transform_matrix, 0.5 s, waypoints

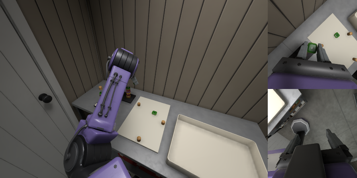R 374 -403 356, 0 0 -100, 0 -100 0, 94. L 503 618 194, 43 -20 -88, -42 -91 0, 34. Base. Head 55 36. Camera 100 71 620, 46 66 -59, 82 -58 0
right matrix: 1.000 0.000 0.001 0.374 0.000 -1.000 0.001 -0.403 0.001 -0.001 -1.000 0.356; gripper: 0.094
left matrix: 0.803 -0.417 0.426 0.503 -0.367 -0.909 -0.199 0.618 0.470 0.003 -0.882 0.194; gripper: 0.034
base: 0.000 0.000 0.000
head: 0.957 0.632

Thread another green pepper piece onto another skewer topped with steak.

left matrix: 0.880 -0.076 0.469 0.423 -0.067 -0.997 -0.037 0.749 0.471 0.001 -0.882 0.213; gripper: 0.031
head: 0.955 0.631
